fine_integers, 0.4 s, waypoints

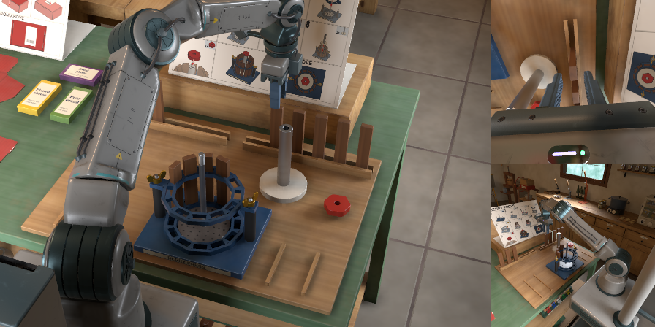R 711 -94 171, 0 0 -100, 100 0 0, 32. Base. Camera -614 -482 1186, 71 25 -66, 33 -94 1
71113,-9442,17111,-22226,-22186,33,3180,0,0,0

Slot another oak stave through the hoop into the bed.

71229,-9405,13509,-22244,-22196,4,3180,-2,3,4
